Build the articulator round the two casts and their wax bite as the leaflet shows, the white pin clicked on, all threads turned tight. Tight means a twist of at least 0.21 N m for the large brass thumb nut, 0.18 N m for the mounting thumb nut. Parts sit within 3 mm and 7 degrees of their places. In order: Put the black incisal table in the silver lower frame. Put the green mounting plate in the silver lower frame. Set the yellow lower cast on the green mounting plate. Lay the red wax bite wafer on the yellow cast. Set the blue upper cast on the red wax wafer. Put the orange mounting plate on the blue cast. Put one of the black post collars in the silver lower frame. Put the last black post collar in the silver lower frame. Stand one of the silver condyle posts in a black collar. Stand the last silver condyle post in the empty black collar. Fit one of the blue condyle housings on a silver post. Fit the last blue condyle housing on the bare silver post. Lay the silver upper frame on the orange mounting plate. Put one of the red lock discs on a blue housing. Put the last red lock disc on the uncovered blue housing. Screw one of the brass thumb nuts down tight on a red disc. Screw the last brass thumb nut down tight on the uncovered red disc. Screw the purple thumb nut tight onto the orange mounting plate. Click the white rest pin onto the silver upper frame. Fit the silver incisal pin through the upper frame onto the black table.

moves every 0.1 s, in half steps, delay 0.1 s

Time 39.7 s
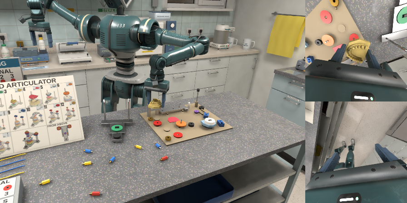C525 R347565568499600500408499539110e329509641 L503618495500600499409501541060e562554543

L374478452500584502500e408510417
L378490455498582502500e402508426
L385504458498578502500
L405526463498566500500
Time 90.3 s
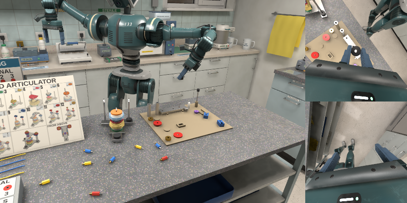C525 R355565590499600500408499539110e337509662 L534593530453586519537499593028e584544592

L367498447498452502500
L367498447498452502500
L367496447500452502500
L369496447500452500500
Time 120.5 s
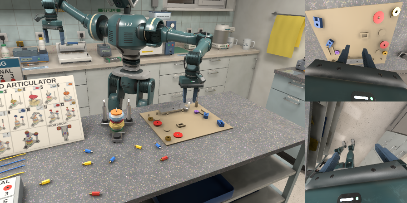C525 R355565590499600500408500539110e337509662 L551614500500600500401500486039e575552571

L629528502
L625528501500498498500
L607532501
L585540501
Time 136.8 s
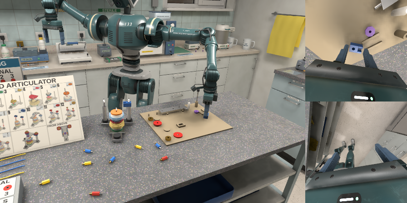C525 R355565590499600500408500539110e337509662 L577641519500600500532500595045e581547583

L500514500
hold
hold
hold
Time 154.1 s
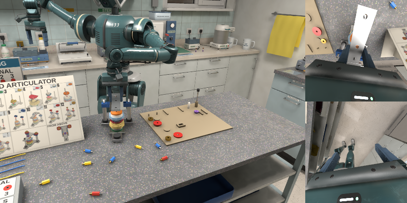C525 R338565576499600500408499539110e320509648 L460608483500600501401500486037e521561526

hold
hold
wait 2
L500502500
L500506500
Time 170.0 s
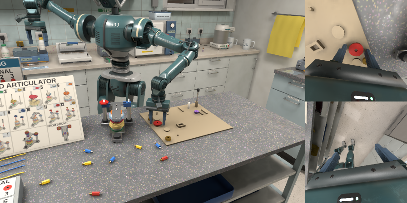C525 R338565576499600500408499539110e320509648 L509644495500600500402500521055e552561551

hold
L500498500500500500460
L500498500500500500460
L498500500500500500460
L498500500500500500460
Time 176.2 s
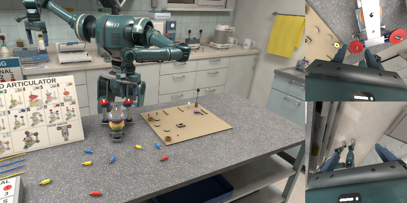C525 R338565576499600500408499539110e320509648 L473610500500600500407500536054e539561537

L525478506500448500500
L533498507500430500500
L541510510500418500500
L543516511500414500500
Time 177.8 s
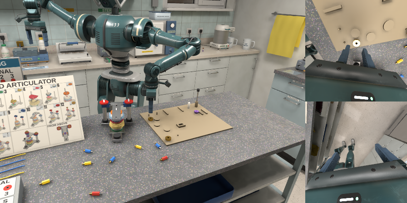C525 R338565576499600500408500539110e320509648 L500633506500600500500500400037e555557554

L500520500
hold
L500500500
hold
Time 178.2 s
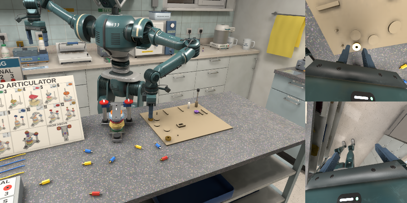C525 R338565576499600500408500539110e320509648 L500638506499600500501500400037e554559553

hold
L502514498500506498500
L502526498500510498500
L502530498500508498500
L500524500
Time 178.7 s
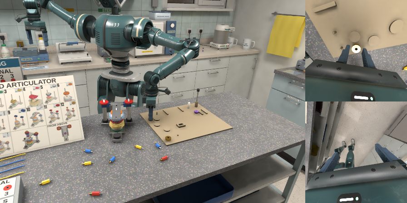C525 R338565576499600500408500539110e320509648 L501642506500600500497500400037e554560552

L500514500
hold
L500500500
hold
L500500500498500500463
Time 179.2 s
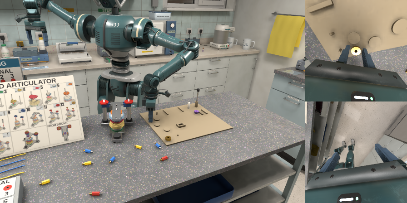C525 R338565576499600500408499539110e320509648 L501644506501600500496500400037e553561552

hold
L500500500500500500500
hold
hold
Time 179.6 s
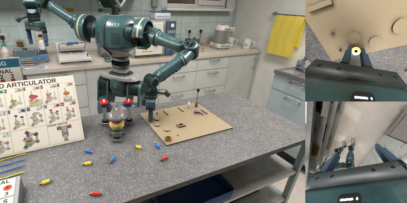C525 R338565576499600500408500539110e320509648 L500644506501600500496500400025e553561552

hold
L498460500
L492418497
L475390494500498500500
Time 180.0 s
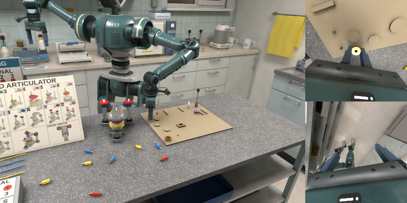C525 R338565576499600500408499539110e320509648 L500636505500600500496500400025e554559553

L453384489
L436386484502496500500e473496463
L426392482e459498449
L424398484500496500500
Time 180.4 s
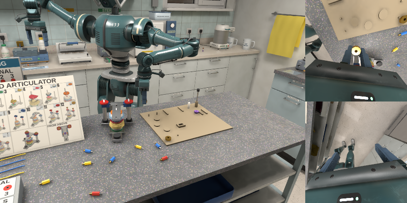C525 R338565576499600500408499539110e320509648 L490615503500600500498500400025e552557549

L429408485
L437428486500498500500
L449454488500498500500
L467502493
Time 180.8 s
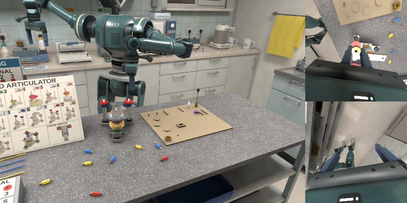C525 R338565576499600500408499539110e320509648 L476597500501600500500500400025e541557538

L482542497
L494556499
L500544500
L500524500
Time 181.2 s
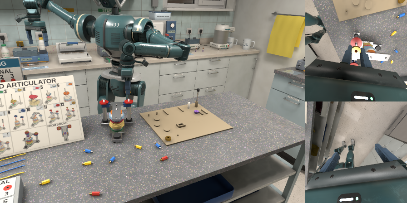C525 R338565576499600500408499539110e320509648 L472604500501600500501500400025e538560536

hold
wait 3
L502502500
L502506500
L502508500
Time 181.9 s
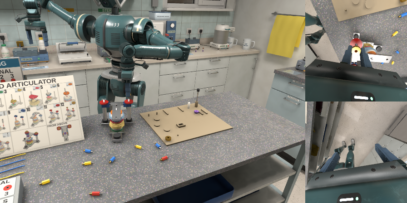C525 R338565576499600500408500539110e320509648 L473606500500600500501500400025e538560536

L502510500
L502510500
L500510500
L500510500
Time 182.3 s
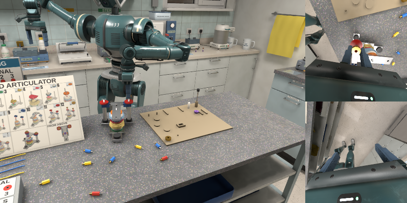C525 R338565576499600500408500539110e320509648 L473609500500600500500500400025e538561537

L500510500
L500510500
L500510500
L500510500
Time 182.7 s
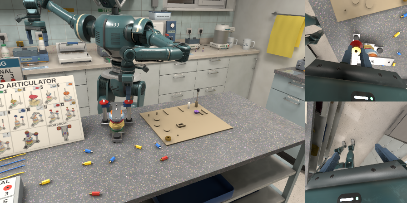C525 R338565576499600500408500539110e320509648 L473611500500600500501500400025e538562537

L500508500
L500506500
hold
hold
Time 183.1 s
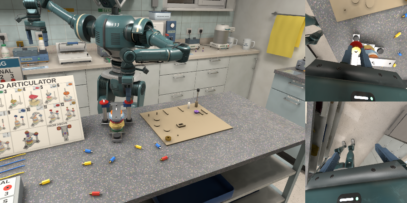C525 R338565576499600500408500539110e320509648 L473612500500600500501500400025e538562537

L500502500500546500507
L500502500500594500500
L500502500500614500500
L500502500500616500500e504490501
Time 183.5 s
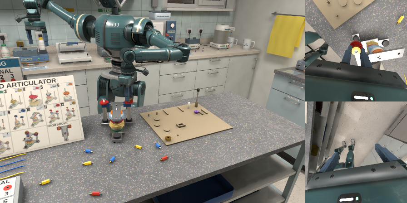C525 R338565576499600500408500539110e320509648 L473612500501600499459499409025e538562537

L500502502500616500500
L500502502500616500500
L500502502500616500500
L500502502500616500500
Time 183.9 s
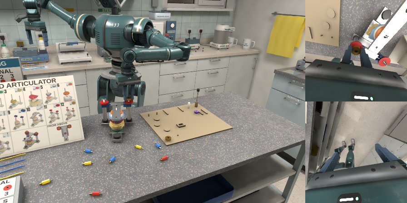C525 R338565576499600500408500539110e320509648 L473612499500600498405499470025e539561537

L500502502500616500500
L502502502500616500500
L502502502500616500500
L502502502500616500500
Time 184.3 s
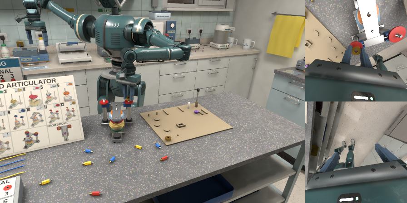C525 R337565576499600500408500539110e320509648 L473612499499600497414500552025e539560537

L502502502500616500500e502490500
L502502502500616500500
L502502500500614500500
L502502500500616500500
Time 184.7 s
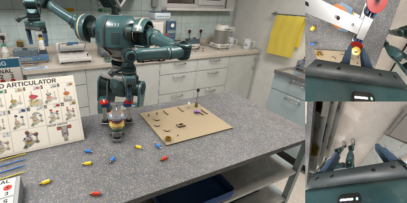C525 R338565576499600500408500539110e320509648 L472612500497600498482501598025e540559537

L502502500500616500500
L502502500500616500500
L502502500500616500500
L502502500500616500500
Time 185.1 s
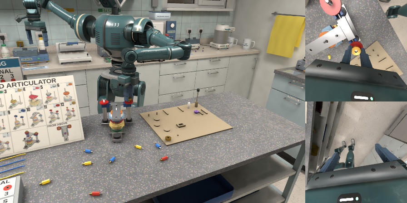C525 R338565576499600500408500539110e320509648 L473612500497600500569502572025e540559537

L502502500500616500500
L502502500500614500500
L502502500500616500500e498494498
L502502500500616502500
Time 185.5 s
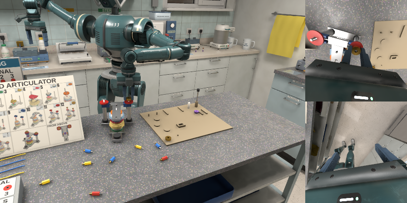C525 R338565576499600500408500539110e320509648 L473612500498600501600501506025e539559537

L500502500500616502500
L500502500500608500500
L500502500500568500500
L500502500500526500511
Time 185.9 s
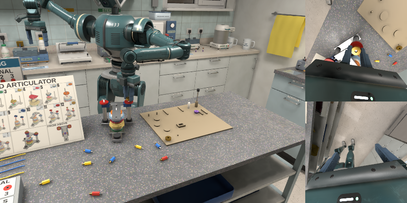C525 R338565576499600500408500539110e320509648 L473612500500600501575501434025e539559536

hold
L500500500
hold
L500498500500492500500
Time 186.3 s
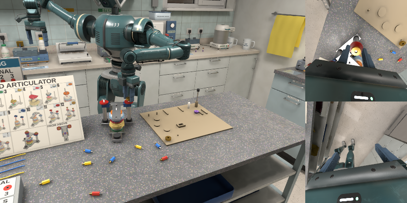C525 R338565576499600500408500539110e320509648 L473613500500600501571501430036e539559536

L500498500498452502500
L500498498496410501500
L500500500498390500500
L500500500500386500500e502494500
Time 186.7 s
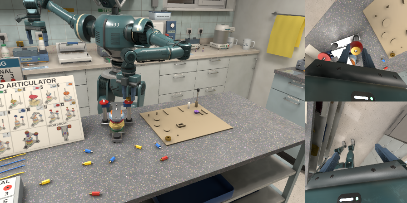C525 R338565576499600500408500539110e320509648 L473612500499600499594501466036e539559537

L498500500500384500500
L500500500500384500500
L500500502502384500500
L500500500502384500500
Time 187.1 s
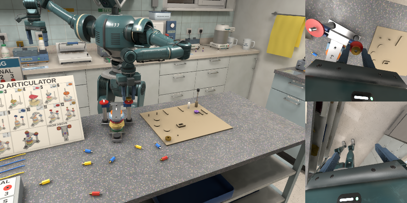C525 R338565576499600500408500539110e320509648 L473613500499600499588501548036e539559537

L500500500500384500500
L500500500500384500500
L500500500500384500500
L500500500500386500500
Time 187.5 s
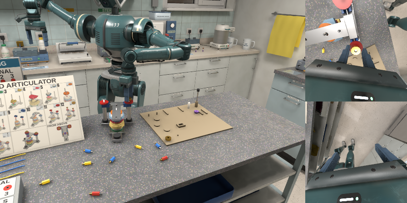C525 R338565576499600500408500539110e320509648 L473612500499600499521501598036e540560537

L500500500500386500500
L500500500500384500500e502494500
L500500500502384500500
L500500500502384500500
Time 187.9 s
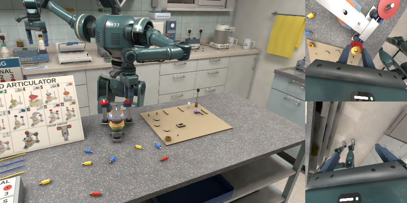C525 R338565576499600500408499539110e320509648 L473612500499600499441500581036e540560537

L500500500500384500500
L500500500500384498500
L500500500500386500500
L500500500500384500500
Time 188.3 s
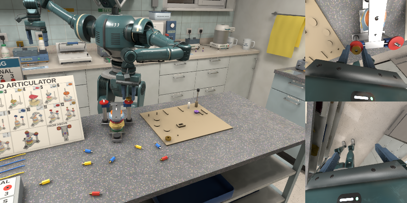C525 R338565576499600500408499539110e320509648 L473612500499600499400499510036e539560537

L500500500500384500500
L500500500502384500500
L500500500502384500500
L500500500500386500500e496498497
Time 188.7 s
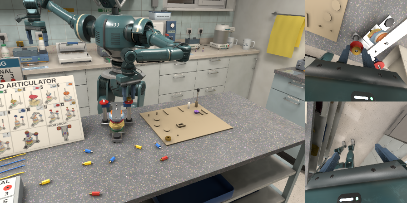C525 R338565576499600500408500539110e320509648 L473612500499600499427499432036e539562537

L500500500500384500500
L500500500500392500500
L500500500502432500500
L500500500502474500500
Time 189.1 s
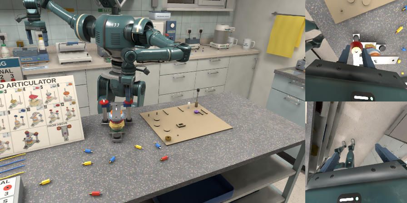C525 R338565576499600500408500539110e320509648 L473612500499600499496499400036e539562537

hold
L500500500500500500500
L500500500500500500485
hold
hold
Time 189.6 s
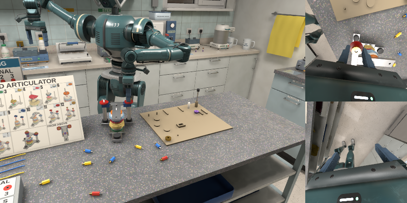C525 R338565576499600500408500539110e320509648 L473612500499600500501500400034e539562537

hold
L500500502500508500500
L500502500500548500500
L500502500500590500500
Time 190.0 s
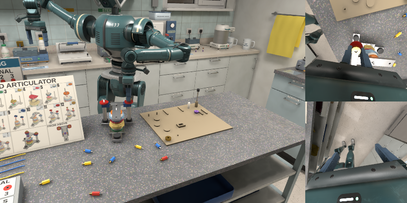C525 R338565576499600500408499539110e320509648 L473612500499600500499500400025e539562537

L500502502498610500500
L500502502498614500500
L500502502500616500500e504490501
L500502502500618500500
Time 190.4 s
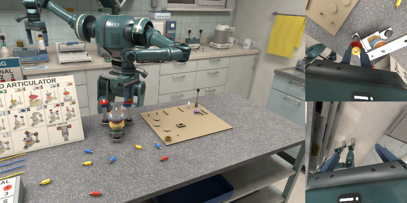C525 R338565576499600500408499539110e320509648 L473612499499600499426499433025e539561537

L500502502500616500500
L500502502500614500500
L500502502500616500500
L502502502500616500500
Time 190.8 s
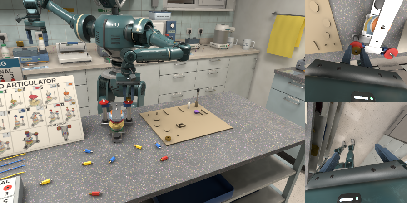C525 R338565576499600500408499539110e320509648 L473612499499600499400499501025e539561537

L502502502500616500500
L502502502500616500500
L502502502500616500500
L502502502500616500500
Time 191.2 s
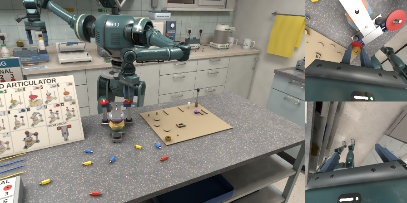C525 R337565576499600500408500539110e320509648 L472612499499600499443500582025e539560537

L502504502500616500500e502494500
L502504502500616500500
L502504500500616500500
L502504500500616500500
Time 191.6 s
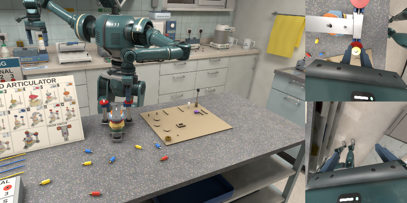C525 R338565576499600500408500539110e320509648 L472613500499600499513501599025e539560537

L502504500500616500500
L502504500500616500500
L502504500500616500500
L502504500500614502500e502490500
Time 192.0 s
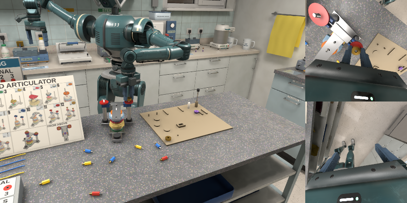C525 R338565576499600500408500539110e320509648 L473613500499600499583501555025e539560537

L502504500500616502500
L502504500500616500500
L500504500500616500500
L500504500500608500500
